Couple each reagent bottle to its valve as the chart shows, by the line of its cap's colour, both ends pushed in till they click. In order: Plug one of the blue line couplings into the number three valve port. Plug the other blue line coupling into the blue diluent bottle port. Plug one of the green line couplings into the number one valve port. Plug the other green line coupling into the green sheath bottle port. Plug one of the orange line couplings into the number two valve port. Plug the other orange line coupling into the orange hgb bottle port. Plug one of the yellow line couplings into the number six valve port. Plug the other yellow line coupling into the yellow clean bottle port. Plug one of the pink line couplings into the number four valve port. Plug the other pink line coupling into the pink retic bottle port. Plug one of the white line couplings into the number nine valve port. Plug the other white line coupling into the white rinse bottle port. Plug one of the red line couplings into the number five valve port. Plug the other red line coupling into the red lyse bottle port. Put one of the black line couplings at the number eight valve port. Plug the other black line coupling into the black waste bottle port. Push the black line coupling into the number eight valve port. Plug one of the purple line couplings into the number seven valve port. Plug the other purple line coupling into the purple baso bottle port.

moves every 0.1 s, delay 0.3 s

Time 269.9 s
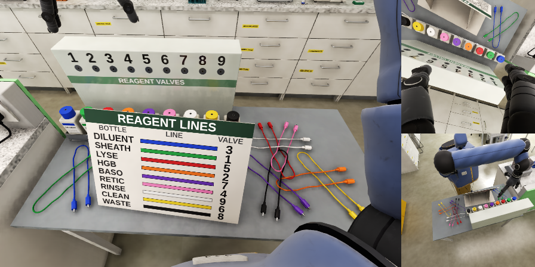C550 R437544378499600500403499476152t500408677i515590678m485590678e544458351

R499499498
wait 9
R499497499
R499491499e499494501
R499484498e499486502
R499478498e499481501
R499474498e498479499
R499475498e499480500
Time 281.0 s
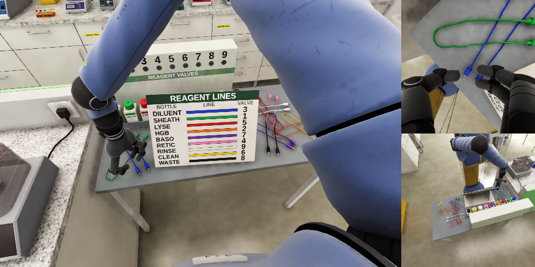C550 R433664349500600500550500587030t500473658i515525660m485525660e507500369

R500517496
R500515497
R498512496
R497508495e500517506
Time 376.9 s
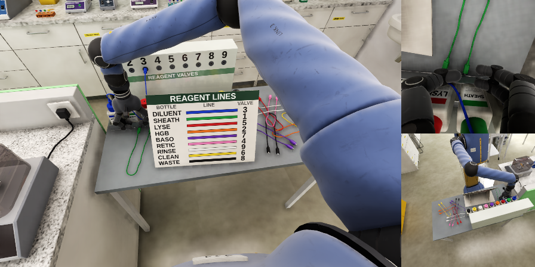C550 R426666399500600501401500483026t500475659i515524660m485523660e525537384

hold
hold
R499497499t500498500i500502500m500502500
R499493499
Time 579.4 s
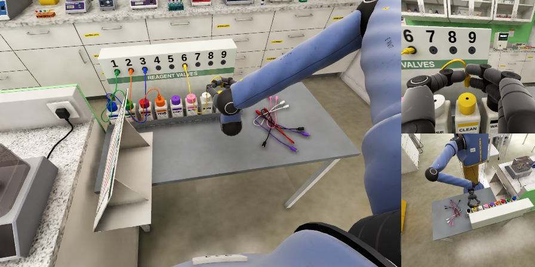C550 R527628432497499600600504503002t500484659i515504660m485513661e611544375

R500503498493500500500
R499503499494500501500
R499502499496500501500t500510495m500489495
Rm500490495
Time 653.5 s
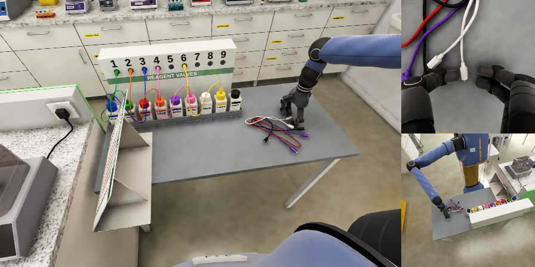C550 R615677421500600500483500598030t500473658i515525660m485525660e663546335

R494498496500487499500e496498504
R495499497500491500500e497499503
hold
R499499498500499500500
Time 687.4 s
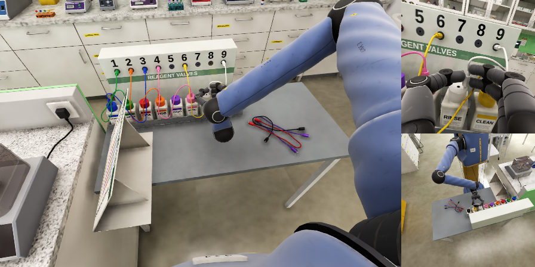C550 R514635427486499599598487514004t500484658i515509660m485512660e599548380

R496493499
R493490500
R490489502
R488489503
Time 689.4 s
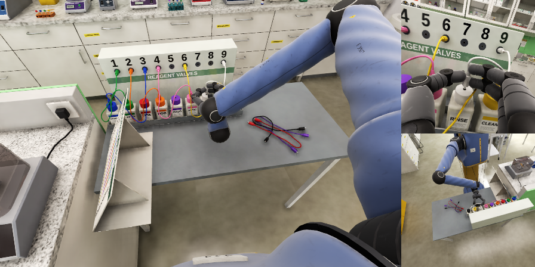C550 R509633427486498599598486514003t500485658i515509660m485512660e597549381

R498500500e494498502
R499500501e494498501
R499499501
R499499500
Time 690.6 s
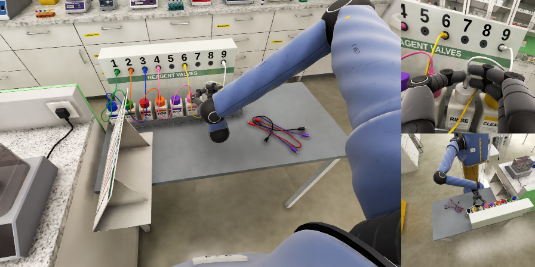C550 R509636429486498599598486514003t500485658i515508659m485512661e595550382

R500504498
R499505498
R499506498
R500507498
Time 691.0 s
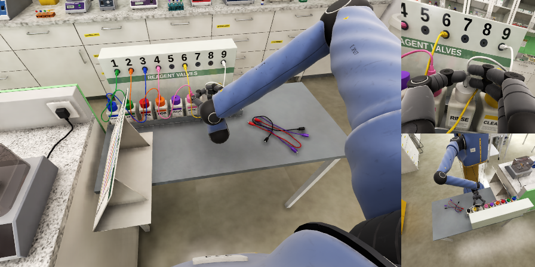C550 R509636429486498599598486514003t500485658i515508659m485512661e594551382

R500508498
R499506498
hold
hold
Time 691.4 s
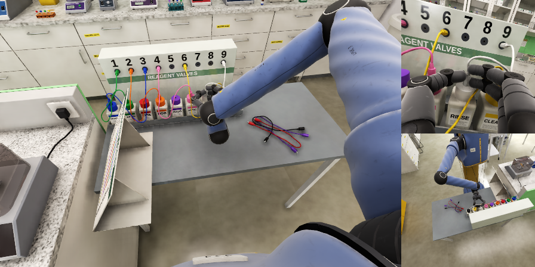C550 R509638429486498599598486514003t500485658i515509659m485512661e594551382

R500502498
R500499498
R499498498
R499497498
hold
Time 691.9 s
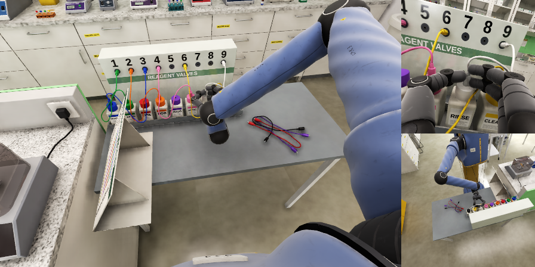C550 R509638429486498599598486514003t500485658i515509659m485512661e593551383

hold
Rt500515490i500489493m500485491
Rt500505496i500499498m500495496
Rt500494501i500511500m500507499
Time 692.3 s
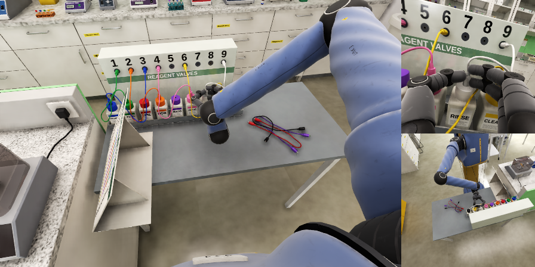C550 R509637428486498599598486514003t500485658i515508659m485512661e594551382

Rt500490500i500515501m500511499
Rt500489501i500515501m500512500
Rt500493500i500509501
Rt500498500i500503500m500503500
hold
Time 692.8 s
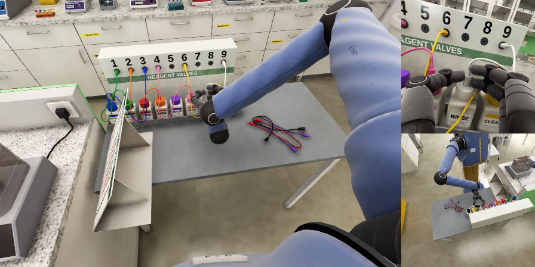C550 R509637428486498599598486514013t500481659i515516659m485517660e594551382

Ri500499500m500499500
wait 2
R500498496
R500497492
R501496487
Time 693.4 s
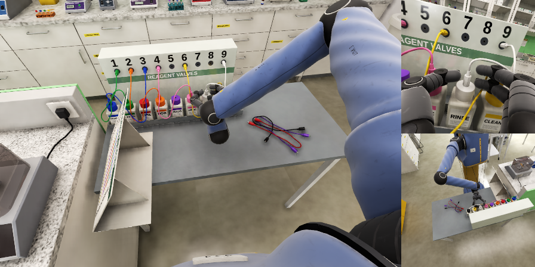C550 R509637428486498599598486514027t500475659i515524660m485524660e594551382

R501491484498500500500
R501485484496500499500
R501478485493501499500
R501469487489501499500
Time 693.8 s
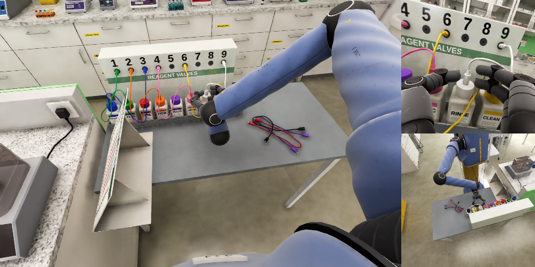C550 R509637426486498599598486514026t500475659i515524660m485523660e597553381

R500462489487501501500
R498459492487500506500e543482479
R496463494488499509500e537478479
R493471496492498508500e519472487
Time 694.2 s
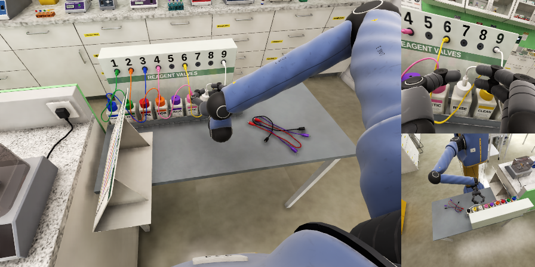C550 R510628420488510599598487513026t500475659i515524660m485523660e611550376

R492480495495497508500e500464499
R490480495497497507500e491455503
R492479496497498507500e496450498
R496481497496499507500e501451493
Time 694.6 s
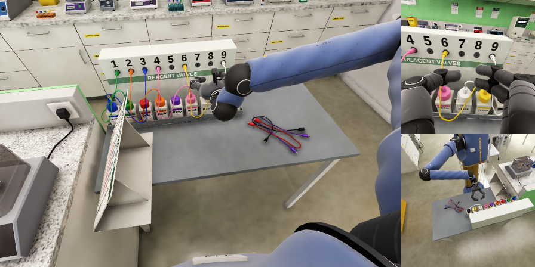C550 R510614419486525596599499514026t500475659i515524660m485523660e630549365

R497481497496499507500e509464490
R495474498494499511500e524481480
R492463498491497517500e540490470
R489454498489495521500e544498468
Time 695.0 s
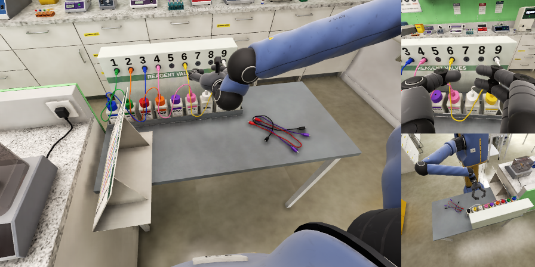C550 R508605418480528594598513517026t500475659i515524660m485523660e630526363

R488452497488496522500
R488458497487498520500
R487469496486501516500
R487480494485505511500
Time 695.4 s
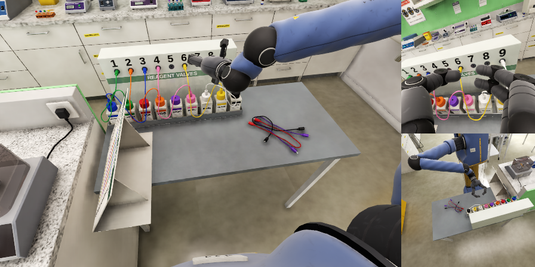C550 R505590419468533589590541517026t500475659i515524660m485523660e643522352

R488489492484508508500e472463508
R489495492484510506500e467462509
R490496491485511506500
R490496491486511507500
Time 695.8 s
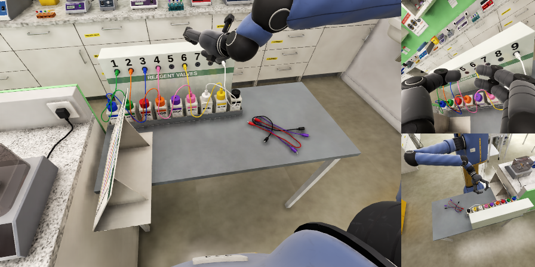C550 R500580417462541583579561505026t500475659i515524660m485523660e640514351

R489497491487511508500
R489497491488510510500
R489497491490509511500
R489497491491509511500
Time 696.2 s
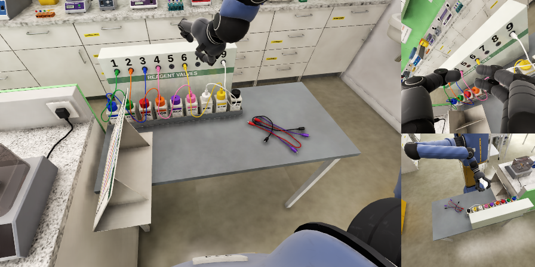C550 R496578413469557576568569476026t500475659i515523660m485523660e625497356

R488498490492509511500
R487497489493509511500e492493501
R487496488492510509500e483480499
R485495485490512506500e473475501
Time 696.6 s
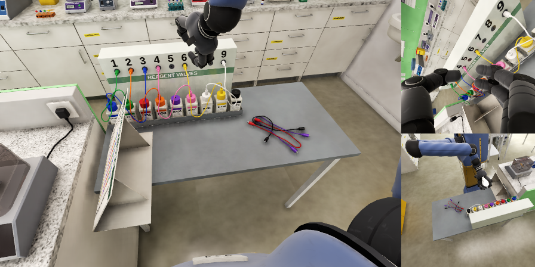C550 R492578410469562572553574458026t500475659i515523660m485523660e621495357

R483494484487514504500e466476503
R483495483484516504500e466478502
R483494483484517505500e468474497
R483494483484517506500e472471492
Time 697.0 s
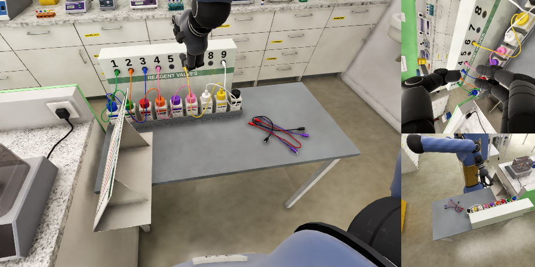C550 R485577404473568568531573439026t500475659i515524660m485523660e608484358

R483493483485518508500e480480494
R483493482486518510500e488494500
R484495482486518512500e495503504
R484495483487519513500e499506505
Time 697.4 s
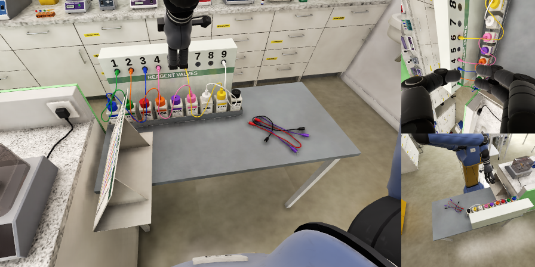C550 R478575397481581555506557418026t500475659i515523660m485523660e595472355

R483495482488520514500e500507505
R483495480489520515500e502508505
R482495478487521514500e502509506
R482497476484521514500e503512507
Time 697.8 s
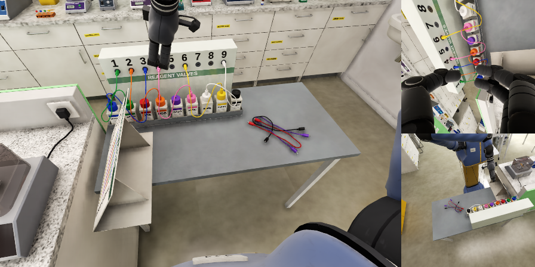C550 R472574391480587545475540412026t500475659i515523660m485523660e592472356

R480498474482520514500
R481498474481520514500
R482500473481520515500
R482504472481519515500
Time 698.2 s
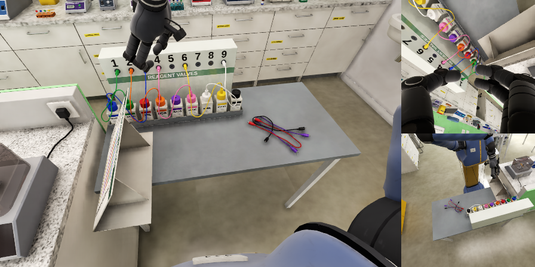C550 R464572381474590535441514420026t500475659i515523660m485523660e592475358

R484511471482517512500e512538518
R485521470482515509500e506539519
R486531471481514506500e502536518
R488537472481512504500e500538518
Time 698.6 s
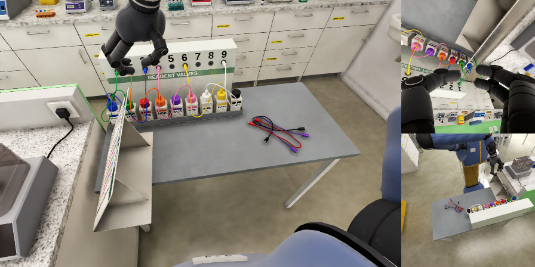C550 R455574368461590518419475447026t500475659i515523660m485523660e595487365

R489539473483510504500e501541517
R490537476486508504500
R489532482490506503500
R489528488494503502500
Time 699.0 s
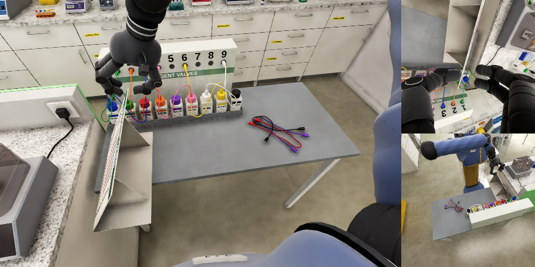C550 R450586357456590504414458472026t500475659i515523660m485523660e593498371

R489522493
R491516496
R493510498e496506503
R496505498
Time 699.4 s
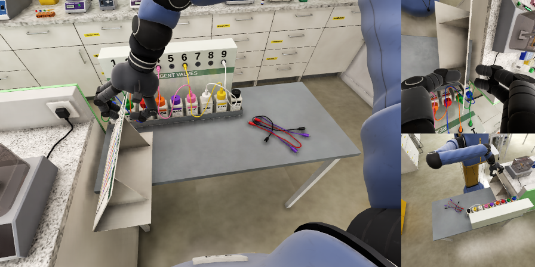C550 R444600349452587494414451488026t500475659i515523660m485523660e590512377

R498501498
R499500499
hold
hold
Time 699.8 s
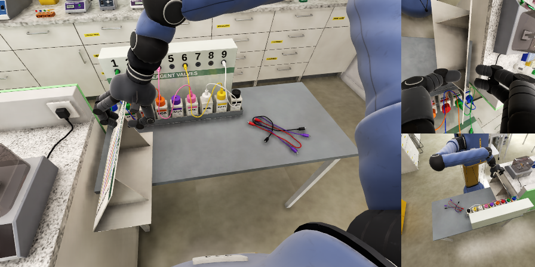C550 R442606348451587494414451488026t500475659i515523660m485523660e587515379

R498502498t500498500i500502500m500502500
R496505498
R494508498
R492511498
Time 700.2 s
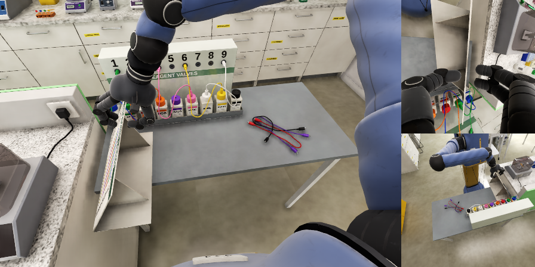C550 R442606348451587494414451488026t500475659i515524660m485523660e586515379

R491514497
R491514497
R491513497
R492512497
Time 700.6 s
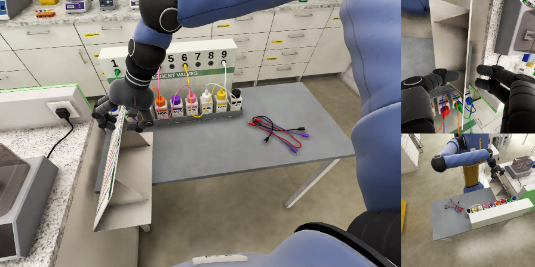C550 R439610348451587493414451487030t500473659i515525660m485525660e584518380

R494509498
R496504498
R498501498
Re503501500
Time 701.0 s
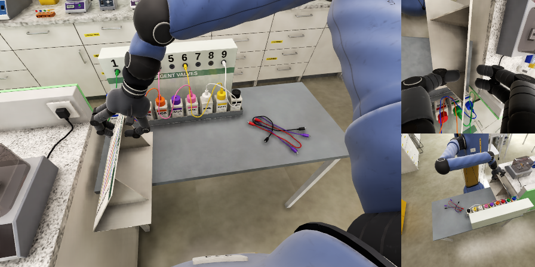C550 R436617347451587493414451488030t500473659i515525660m485525660e579523383

hold
hold
R499499499t500506500i500495500m500495500
hold
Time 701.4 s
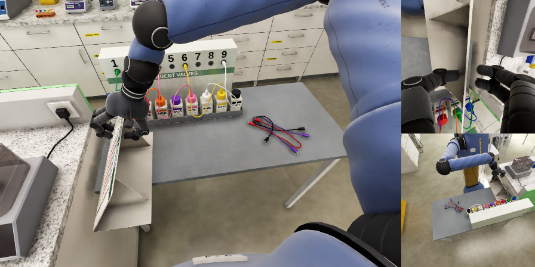C550 R435618347451587494414451488030t500473659i515525660m485525660e578523383

Ri500495500m500495500
Rt500503500i500495500m500495500
Rt500502500i500495500m500495500
Rt500503500i500495500m500495500
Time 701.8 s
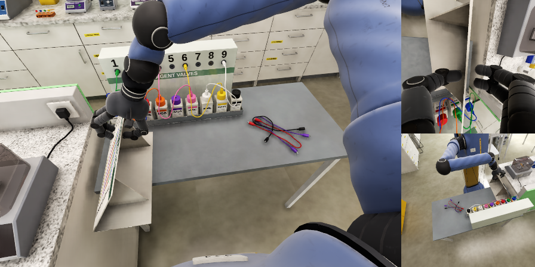C550 R435618347451587494414451488021t500478659i515522660m485521660e578523383

Rt500503500i500495500m500495500
Rt500504500i500495500m500495500
Rt500504500i500495500m500495500
Rt500504500i500495500m500495500
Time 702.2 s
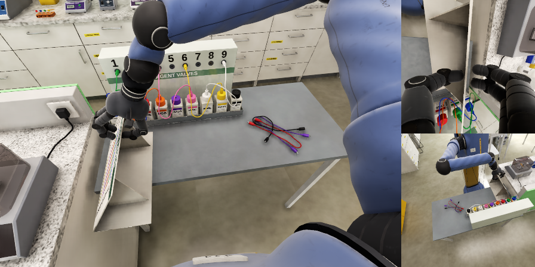C550 R435618347451587494414451488012t500481659i515516660m485515660e578523383

Rt500501500i500495500m500495500
Rt500500499i500499500m500500499
Rt500502498i500499499m500499499
Rt500507496i500496497m500497497
